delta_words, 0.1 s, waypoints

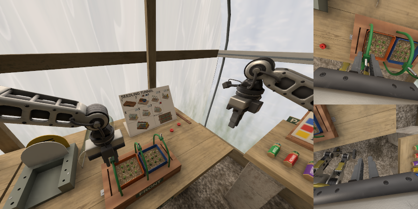R 305 268 325, 0 100 0, 87 0 50, 14. L -171 385 245, 1 100 1, 87 -1 50, 20. Base. Head -10 29. Camera 557, 0 49 87, 100 0 0

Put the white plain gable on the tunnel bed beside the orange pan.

R up 1 near 1 L up 40 tipaway 0 B500500500
